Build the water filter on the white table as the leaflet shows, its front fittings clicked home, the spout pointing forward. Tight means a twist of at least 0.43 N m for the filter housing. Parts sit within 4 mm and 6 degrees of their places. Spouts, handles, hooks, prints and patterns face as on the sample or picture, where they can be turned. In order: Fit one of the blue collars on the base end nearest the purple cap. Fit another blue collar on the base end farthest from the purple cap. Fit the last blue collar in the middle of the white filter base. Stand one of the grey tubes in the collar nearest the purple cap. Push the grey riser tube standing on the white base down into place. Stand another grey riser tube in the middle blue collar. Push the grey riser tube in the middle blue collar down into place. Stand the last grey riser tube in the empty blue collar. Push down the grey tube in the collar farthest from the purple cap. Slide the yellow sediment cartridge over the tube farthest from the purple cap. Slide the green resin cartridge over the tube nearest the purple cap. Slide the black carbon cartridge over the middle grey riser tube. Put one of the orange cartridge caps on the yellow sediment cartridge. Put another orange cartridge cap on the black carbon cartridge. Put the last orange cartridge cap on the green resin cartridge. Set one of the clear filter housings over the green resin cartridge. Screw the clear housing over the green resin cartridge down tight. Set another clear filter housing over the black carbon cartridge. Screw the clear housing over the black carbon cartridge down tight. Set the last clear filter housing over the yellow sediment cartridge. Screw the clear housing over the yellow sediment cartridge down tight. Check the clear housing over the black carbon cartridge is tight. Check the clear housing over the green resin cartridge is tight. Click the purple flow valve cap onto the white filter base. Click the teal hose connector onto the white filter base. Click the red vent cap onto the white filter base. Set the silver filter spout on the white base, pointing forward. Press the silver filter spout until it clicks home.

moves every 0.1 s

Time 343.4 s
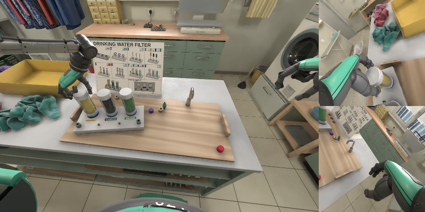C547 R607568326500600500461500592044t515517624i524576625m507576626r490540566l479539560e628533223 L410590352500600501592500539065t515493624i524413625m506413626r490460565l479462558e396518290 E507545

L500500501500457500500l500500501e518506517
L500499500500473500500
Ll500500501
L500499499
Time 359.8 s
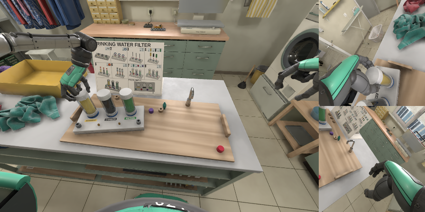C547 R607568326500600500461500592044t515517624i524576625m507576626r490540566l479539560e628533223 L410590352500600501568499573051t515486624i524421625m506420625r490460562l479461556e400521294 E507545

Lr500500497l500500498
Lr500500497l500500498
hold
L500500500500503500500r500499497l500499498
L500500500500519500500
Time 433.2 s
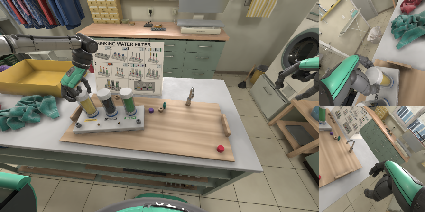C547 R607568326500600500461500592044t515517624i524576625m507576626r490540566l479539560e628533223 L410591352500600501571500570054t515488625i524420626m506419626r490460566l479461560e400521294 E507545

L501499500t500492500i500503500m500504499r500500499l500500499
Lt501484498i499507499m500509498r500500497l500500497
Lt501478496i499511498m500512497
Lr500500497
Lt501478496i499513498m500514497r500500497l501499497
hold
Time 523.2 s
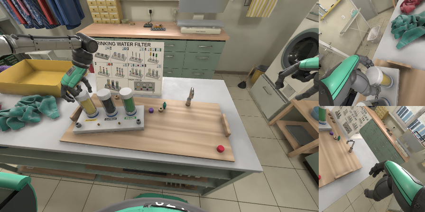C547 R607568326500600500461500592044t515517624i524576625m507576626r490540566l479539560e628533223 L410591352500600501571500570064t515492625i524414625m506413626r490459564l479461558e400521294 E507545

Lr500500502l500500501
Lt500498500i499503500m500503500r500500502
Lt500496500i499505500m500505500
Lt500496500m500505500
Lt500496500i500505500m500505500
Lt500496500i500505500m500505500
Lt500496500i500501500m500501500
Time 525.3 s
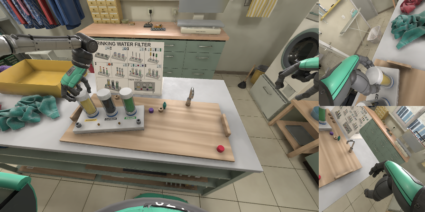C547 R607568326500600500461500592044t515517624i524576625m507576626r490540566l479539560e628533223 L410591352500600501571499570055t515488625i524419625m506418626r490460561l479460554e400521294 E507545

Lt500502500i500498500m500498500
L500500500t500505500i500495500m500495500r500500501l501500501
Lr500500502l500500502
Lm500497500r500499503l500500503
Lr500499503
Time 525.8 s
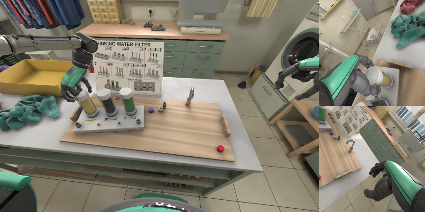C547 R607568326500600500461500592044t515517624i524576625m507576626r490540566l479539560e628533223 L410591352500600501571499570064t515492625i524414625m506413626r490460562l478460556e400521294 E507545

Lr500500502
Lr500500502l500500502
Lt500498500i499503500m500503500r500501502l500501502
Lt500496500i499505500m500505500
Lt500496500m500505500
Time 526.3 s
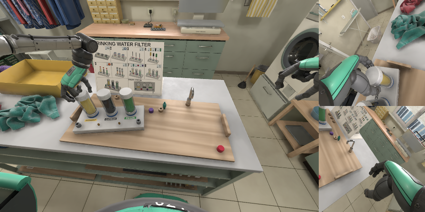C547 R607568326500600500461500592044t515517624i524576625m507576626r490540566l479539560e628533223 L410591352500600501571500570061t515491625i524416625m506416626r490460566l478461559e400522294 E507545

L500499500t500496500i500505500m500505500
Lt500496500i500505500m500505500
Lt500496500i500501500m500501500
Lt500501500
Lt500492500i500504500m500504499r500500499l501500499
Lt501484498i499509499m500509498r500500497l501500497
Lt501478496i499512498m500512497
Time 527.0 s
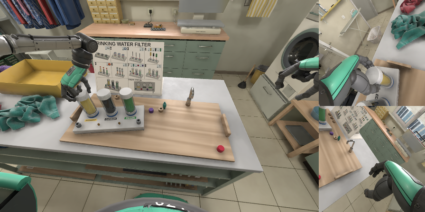C547 R607568326500600500461500592044t515517624i524576625m507576626r490540566l479539560e628533223 L410591352500600501571500570052t515486625i524420626m506419626r491460565l479461558e400521294 E507545

Lr500500497
Lt501478496i499513498m500513497r500500497l501499497
hold
Lr500500497
Lr499500497l500500498
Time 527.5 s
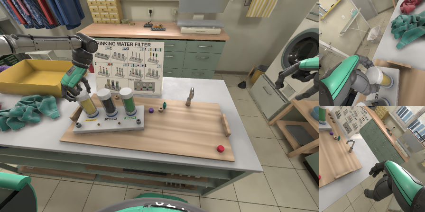C547 R607568326500600500461500592044t515517624i524576625m507576626r490540566l479539560e628533223 L410591352500600501571500570050t515486624i524421625m506420625r491460561l480460554e400522294 E507545

Lt501484497i499509499m500510498r500500498
Lt500494500i500503500m500503500r500500501l501500500
Lt500501500i500499500m500499500l500500501
Lt500501500i500499500m500499500
L500500500t500502500i500498500m500498500l500500501
Lt500502500i500498500m500498500
Lt500506500i500495500m500495500r500500501l501500501
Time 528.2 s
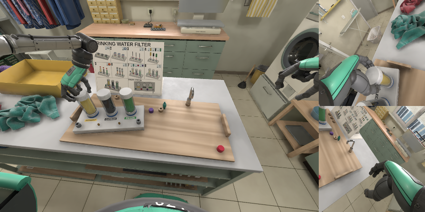C547 R607568326500600500461500592044t515517624i524576625m507576626r490540566l479539560e628533223 L410591352500600501571499570057t515489625i524418625m506417626r491460561l479460555e400522294 E507545

Lt500505500r500500502l500500502
Lt500503500m500498500r499499504l500501504
hold
Lr500500502l500500502
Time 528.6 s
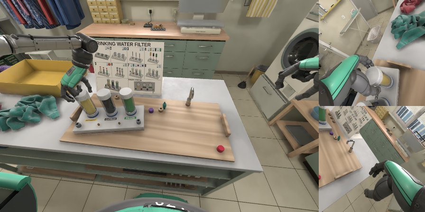C547 R607568326500600500461500592044t515517624i524576625m507576626r490540566l479539560e628533223 L410591352500600501571500570064t515493625i524414625m506414626r490460565l479461558e400521294 E507545

Lr500500502l500500501
Lt500497500i500503500m500503500l500500501
Lt500495500i500505500m500505500
Li500505500m500505500
Lt500496500i500505500m500505500
Lt500496500i500505500m500506500
Lt500496500i500505500m500500499
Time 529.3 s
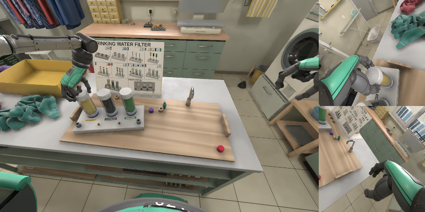C547 R607568326500600500461500592044t515517624i524576625m507576626r490540566l479539560e628533223 L410591352500600501571500570053t515488625i524421625m506419626r490460566l478461559e400522294 E507545

L501499500i499502500m500502499
Lt500488498i499505499m500506498r500500498l501499498
Lt501480497i499509499m500511498r500500497
Lt501479497i499511499m500511498l501500497
Lt501478496i499513498m500513497r500500497l501500498
Lr500500497l500500498
Ll500500498
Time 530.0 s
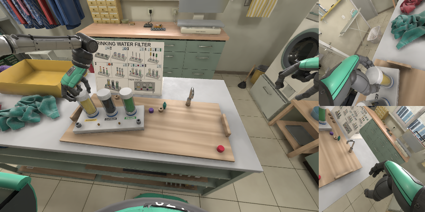C547 R607568326500600500461500592044t515517624i524576625m507576626r490540566l479539560e628533223 L410591352500600501571500570050t515486624i525421625m506420625r490460561l479460555e400522294 E507545

Lr500500497l500500498
hold
Lt501484498i498509499m500509498l500500499
Lt500494500i499503500m500503500r500500501
L500500500t500501500i500499500m500499500l500500501
Lt500501500m500499500
Lt500502500i500498500m500498500
Lt500502500i500498500m500498500
Lt500506500i500495500m500495500r500500501l500500501
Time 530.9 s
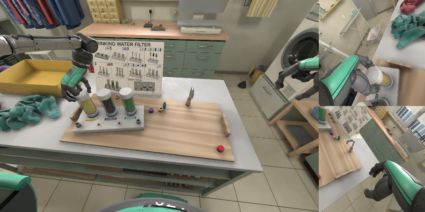C547 R607568326500600500461500592044t515517624i524576625m507576626r490540566l479539560e628533223 L410591352500600501571499570056t515488625i525418625m506417625r490460561l478460555e400522294 E507545

Lt500505500r500500502l500500502
Lt500503500i499497500m500497500r500499503l500500503
Lr500499503l500500502
Lr500500502l500500502
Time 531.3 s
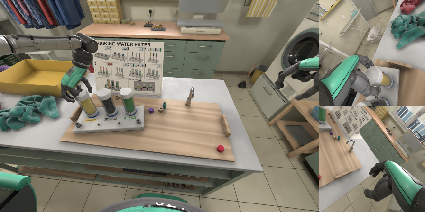C547 R607568326500600500461500592044t515517624i524576625m507576626r490540566l479539560e628533223 L410591352500600501571500570064t515493625i524414625m506413625r490459564l478460557e400522294 E507545

L500499500r500500502
Lt500497500i500503500m500503500r500501502l501500502
Lt500495500i500505500m500505500
Li500505500
Lt500496500i500505500m500505500
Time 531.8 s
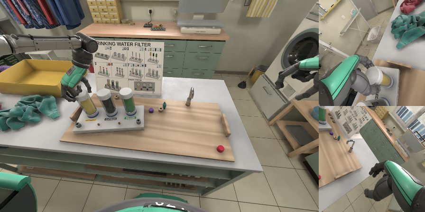C547 R607568326500600500461500592044t515517624i524576625m507576626r490540566l479539560e628533223 L410591352500600501571500570056t515489625i524418625m506418625r490460566l479461560e400522294 E507545

Lt500496500i500505500m500505500
Lt500496500i500500501m501500500
Li500502500m500502500
Lt500488499i499506500m500506499r500499498l500500498
Lt501481497i499511498m500511497r500500497
Lt501479496i499511498m500511497l501500497
Lt501478496i499513498m500513497r500500497
Lr500500497l501500498
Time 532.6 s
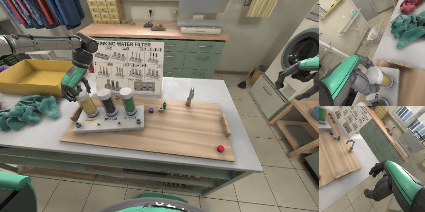C547 R607568326500600500461500592044t515517624i524576625m507576626r490540566l479539560e628533223 L410591352500600501571500570050t515485624i524421625m506420625r491460563l479460557e400522294 E507545

Ll500500498
Lr500500497l500500498
hold
Lt501483497i499509499m500509498l500500499
Lt500494500i500503500m500503500r500500501
Lt500501500i500499500m500499500l500500501
Lt500501500i500499500m500499500
Lt500502500i500498500m500498500
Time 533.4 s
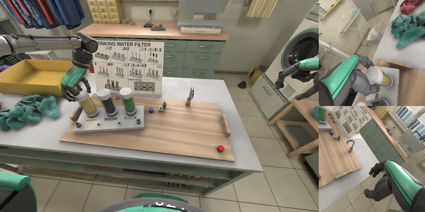C547 R607568326500600500461500592044t515517624i524576625m507576626r490540566l479539560e628533223 L410591352500600501571499570055t515488625i524418625m506418625r491460561l479460555e400522294 E507545

Lt500502500i500498500m500498500
Lt500506500i500495500m500495500r500500501l500500501
Lt500505500r500500502l500500502
Lt500503500m500497500l500501502
Lr499500502l500501502
Li499500500r499500502l500500502
hold
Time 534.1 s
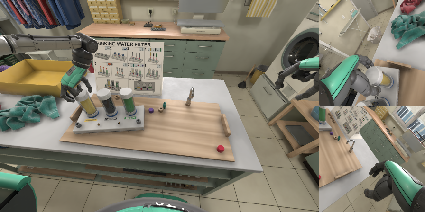C547 R607568326500600500461500592044t515517624i524576625m507576626r490540566l479539560e628533223 L410591352500600501571500570064t515493625i524414625m506413625r490460564l478461558e400522294 E507545

Lt500497500i500503500m500503500r500500503l500500502
Lt500495500i500505500m500505500
hold
Lt500496500i500505500m501505500l501500500
Lt500496500i500505500m501505500
Li500501500m500501500
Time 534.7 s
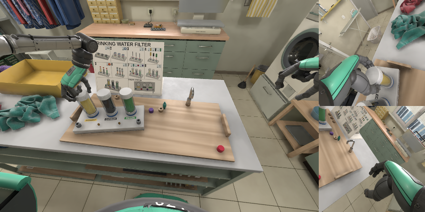C547 R607568326500600500461500592044t515517624i524576625m507576626r490540566l479539560e628533223 L410591352500600501571500570053t515488625i524420626m507419626r490460566l479461560e400522294 E507545

Li500502500m500502500
Lt500488499i499505500m500506499r500499498l500500498
Lt501480497i499510499m500510498r500500497
Lt501479496i499511498m500511497l501500497
Lt501478496i499513498m500513497r500500497
Lr500500497l501499497
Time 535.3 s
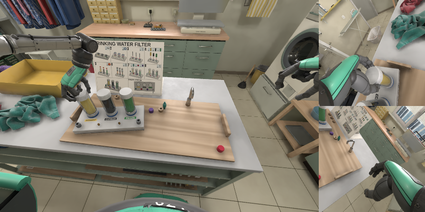C547 R607568326500600500461500592044t515517624i524576625m507576626r490540566l479539560e628533223 L410591352500600501571500570050t515485624i524421625m506420625r490460563l479461556e400522294 E507545

Lr500500497
Lr500500497l500500498
Lr500500497l500500498
Lt501483497i499509499m500509498
Lt500494500i500503500m500503500r500500501l500499500
Lt500501500i500499500m500499500l500500501
Lt500501500i500499500m500499500
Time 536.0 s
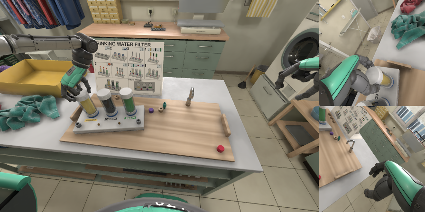C547 R607568326500600500461500592044t515517624i524576625m507576626r490540566l479539560e628533223 L410591352500600501571500570054t515487625i524419625m506418626r490460560l479460554e400522294 E507545

Lt500502500i500498500m500498500
Lt500502500i500498500m500498500
Lt500506500i500495500m500495500r500500501l501500501
Lt500505500r500500502l501501502
Lt500503500m500498500l501501503
Li499499500r500500502
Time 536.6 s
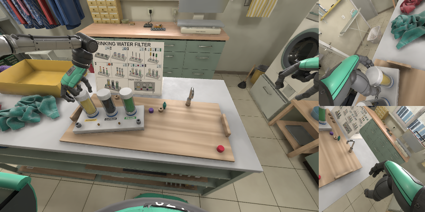C547 R607568326500600500461500592044t515517624i524576625m507576626r490540566l479539560e628533223 L410591352500600501571500570064t515493625i524414625m506414626r491460563l479461557e400521294 E507545

Lr500500502l500500502
Lr500500502l500500502
Lt500497500i500503500m500503500r499499503l500500502
Lt500495500i500505500m500505500
Lm500505500
Lt500496500i500505500m500505500
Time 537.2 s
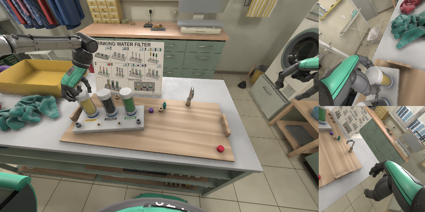C547 R607568326500600500461500592044t515517624i524576625m507576626r490540566l479539560e628533223 L410591352500600501571500570056t515488625i524418625m506418626r490460566l479461559e400522294 E507545

Lt500496500i500505500m500501500
Lt500496500i500505500
Li500501500m500503499
Lt500488498i499505499m500508498r500500497l500499498
Lt501480497i499509499m500511497l501500497
Lt501479497i499511499m500511498l501500497
Lt501478496i499512498m500513497r500500497l501500497
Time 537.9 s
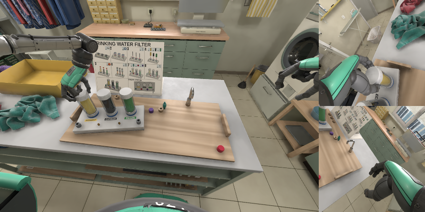C547 R607568326500600500461500592044t515517624i524576625m507576626r490540566l479539560e628533223 L410591352500600501571500570051t515486624i524420625m506420625r490460563l479461557e400522294 E507545

hold
Lr500500497l500500498
Lr500500497l500500498
hold
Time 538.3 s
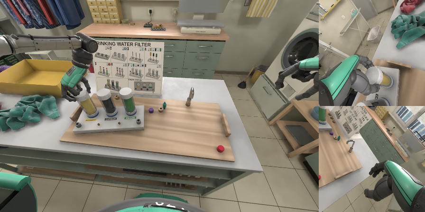C547 R607568326500600500461500592044t515517624i524576625m507576626r490540566l479539560e628533223 L410591352500600501571499570050t515486624i524421625m506420625r490460560l479461554e400522294 E507545

Lt501484497i499509499m500509498
Lt500495500i500503500m500503500r500500501
Lt500501500i500499500m500499500l500500501
Lt500501500i500499500
Lt500501500i500498500m500498500
Lt500502500i500498500m500498500
Lt500506500i500495500m500495500r500500501l501500501
Lt500505500r500500502l500500502
Lt500503500m500497500l500500503
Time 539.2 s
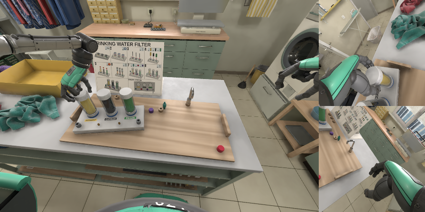C547 R607568326500600500461500592044t515517624i524576625m507576626r490540566l479539560e628533223 L410591352500600501571500570063t515492624i524415625m506414625r490460561l479461555e400521294 E507545

Lr500500502l500500503
Lr500500502
Lr500500502l501500502
Lt500497500i500503500m500503500r500500503l501500502
Lt500495500i500506500m500505500
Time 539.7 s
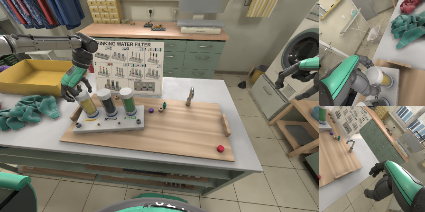C547 R607568326500600500461500592044t515517624i524576625m507576626r490540566l479539560e628533223 L410591352500600501571500570062t515491624i524415625m506415625r490460565l479461559e400522294 E507545

Lt500495500m500505500
Lt500495500i500505500m500505500
Lt500496500i500505500m500505500
Lt500501500i499500500m501500500
Lt500493499i499503500m500503499r500499499l500500499
Lt501484498i499507499m500507498r500500497l500500497
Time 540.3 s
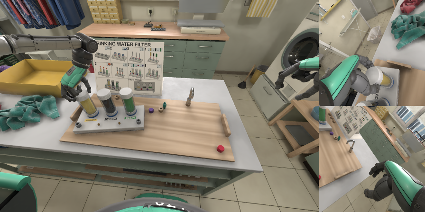C547 R607568326500600500461500592044t515517624i524576625m507576626r490540566l479539560e628533223 L410591352500600501571500570053t515487624i524420625m506419625r490460565l479461559e400522294 E507545

Lt501478497i499511499m500511498
Lr500500497
Lt501478497i499513499m500512498r500500497l501499498
Lr500500497l501499498
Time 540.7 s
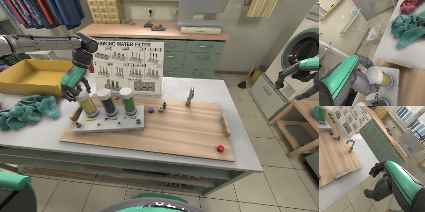C547 R607568326500600500461500592044t515517624i524576625m507576626r490540566l479539560e628533223 L410591352500600501571500570050t515485624i524421625m506420625r490460562l479460556e400522294 E507545

Lt501478496r500500497l501499498
Lt501483497i499509499m500509498
Lt500494500i500503500m500503500r500500501l500500501
Lt500501500i500499500m500499500
Lt500501500i500498500m500499500
Lt500501500i500498500m500498500
Lt500502500i500498500m500498500
Lt500506500i500495500m500494500r500500501
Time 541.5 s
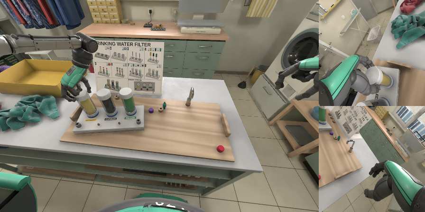C547 R607568326500600500461500592044t515517624i524576625m507576626r490540566l479539560e628533223 L410591352500600501571500570056t515488625i524417626m506417626r490460561l479460556e400521294 E507545

Lr500500502l500500502
Lt500503500i499497500m500498500
Lr500500502
Lr500500502l500500501
hold
Lt500498500i500502500m500503500r500500502l500501502
Lt500496500i500504500m500505500
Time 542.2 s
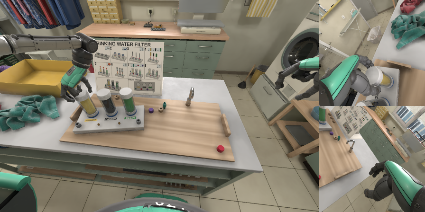C547 R607568326500600500461500592044t515517624i524576625m507576626r490540566l479539560e628533223 L410591352500600501571500570063t515492625i523414626m506414626r491460565l479460559e400522294 E507545

Lm500505500
Lt500496500i500504500m500505500
Lt500496500i500504500m500506500
Lt500496500i500504500m500500499
Lt500501500i500505500
Lt500494499i500503499m500505498r500500499l500500499
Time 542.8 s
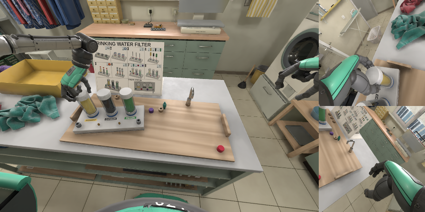C547 R607568326500600500461500592044t515517624i524576625m507576626r490540566l479539560e628533223 L410591352500600501571500570054t515488625i524420626m506419625r491460566l478461560e400522294 E507545

Lt501485498i499506499m500510498r500500497l501500497
Lt501478497i499510499m500512498
Lt501479497i499510499r500500497
Lt501478497i499512499m500513498r500500497l501500498
Lt501479496l500500498
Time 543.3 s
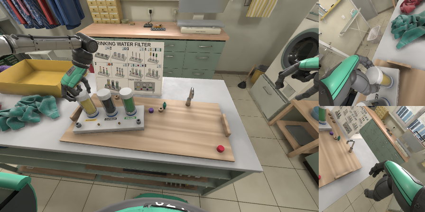C547 R607568326500600500461500592044t515517624i524576625m507576626r490540566l479539560e628533223 L410591352500600501571500570051t515486625i524420625m506420625r491460562l479461557e400522294 E507545

Lr500500497l500500498
Lt501478496r499500497l500500498
Lt501483498i499508499m500509498r500500498
Lt500494500i500503500m500503500r500500501l501500500
Lt500501500i500499500m500499500l500500501
Lt500501500i500499500m500499500
Lt500502500i500498500m500498500l500500501
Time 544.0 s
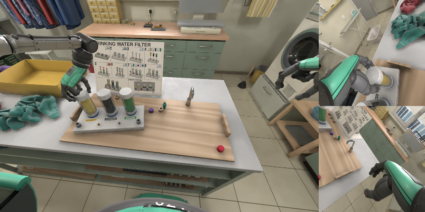C547 R607568326500600500461500592044t515517624i524576625m507576626r490540566l479539560e628533223 L410591352500600501571500570055t515488625i524418626m506418626r491461561l479461555e400522294 E507545

Lt500502500i500498500m500498500
Lt500506500i500495500m500495500r500500501l500500501
Lt500505500m500495500r500500502l500500502
Lt500503500m500497500
Lr500500502l500500502
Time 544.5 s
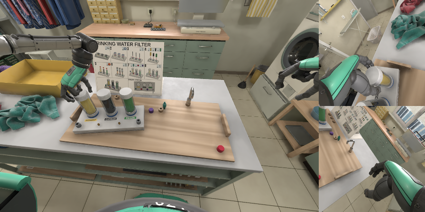C547 R607568326500600500461500592044t515517624i524576625m507576626r490540566l479539560e628533223 L410591352500600501571500570065t515493625i524414626m506413626r491461563l479461557e400521294 E507545

Lr500500502l500500502
hold
Lt500498500i500502500m500503500r499499503l500500502
Lt500496500i500504500m500505500
Lm500505500
Lt500496500i500504500m500505500
Lt500496500i500505500m500506500
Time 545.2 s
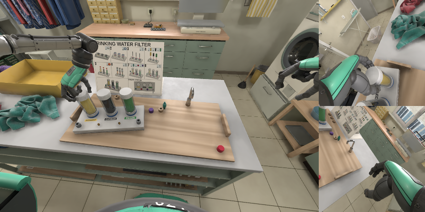C547 R607568326500600500461500592044t515517624i524576625m507576626r490540566l479539560e628533223 L410591352500600501571500570055t515489625i524418626m506418626r490460566l478461560e400522294 E507545

Lt500496500m500501500
Lt500501500i500501500
Lt500493499i499503499m500504498r500500499l501500499
Lt501485498i499507499m500509498r500500497l501500497
Lt501478496i499511498m500512497
Lt501480497r500500497
Lt501479496i499513498m500513497r500500497l501500498
Ll501500498
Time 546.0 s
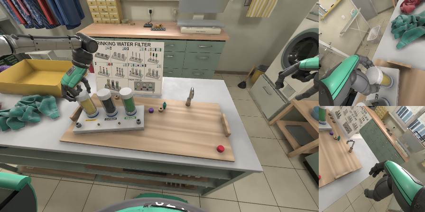C547 R607568326500600500461500592044t515517624i524576625m507576626r490540566l479539560e628533223 L410591352500600501571500570050t515486624i524421625m506420625r490460562l479461556e400522294 E507545

Lr500500497l501500498
Lr500500497l500500498
Lt501484498i499509499m500510498r500500498
Lt500495500i500503500m500503500r500500501l500500501
Lt500501500i500499500m500499500
Lt500501500i500499500m500499500
Lt500502500i500498500m500498500
Lt500502500i500498500m500498500
Lt500505500i500495500m500495500r500500501
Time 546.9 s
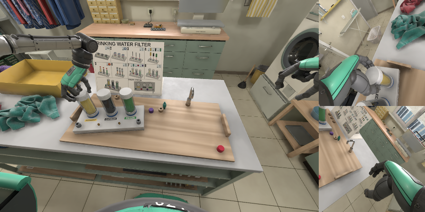C547 R607568326500600500461500592044t515517624i524576625m507576626r490540566l479539560e628533223 L410591352500600501571500570056t515489624i525418625m506417625r490460561l479460555e400522294 E507545

Lr500500502l500500502
Li499497500r500499503
Lr500499503
Lm501500500r500500502l500500502
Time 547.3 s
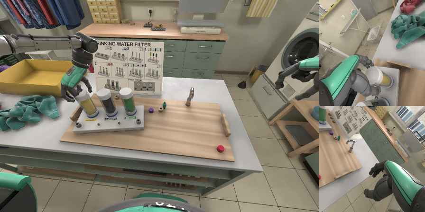C547 R607568326500600500461500592044t515517624i524576625m507576626r490540566l479539560e628533223 L410591352500600501571500570064t515493624i524414625m506413625r490459564l479460557e400521294 E507545

Lr500500502
Lt500497500i500503500m500503500l500500502
Lt500495500i500505500m500505500
Li500505500m500505500
Lt500495500i500505500m500505500
Lt500496500i500505500m500505500
